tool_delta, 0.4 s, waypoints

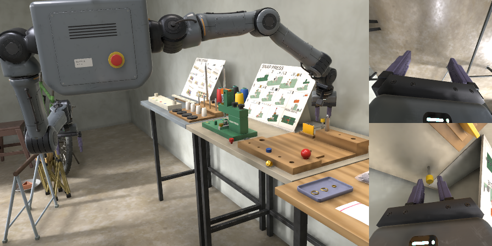R 576 408 1426, 12 94 32, -93 -1 36, 34. L -583 508 1514, 0 100 0, -98 0 -19, 94. Base. Camera 1268, -2 26 96, 100 7 0

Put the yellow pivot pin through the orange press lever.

R500500500500500500466 L500500499 B500500500
